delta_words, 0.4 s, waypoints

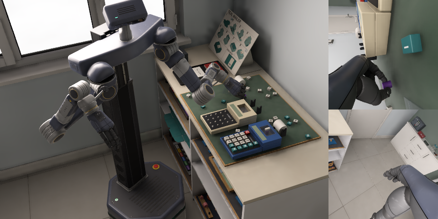R -307 1086 1197, 0 100 0, 74 -1 -67, 96, tips 15 -12 123, 21 106 124, 4 106 125, -13 107 122, -28 104 102. L 369 1368 1814, 73 65 21, -28 0 96, 5, tips 16 -32 124, 16 -59 125, 7 -45 63, -10 -43 56, -22 -42 51. Base. Camera 1406, -4 62 78, 100 7 0

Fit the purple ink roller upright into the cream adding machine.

R right 0 L right 1 down 7 tipright 1 close 5t502487496i502512495m500500500r500500500l500500500 B500500500
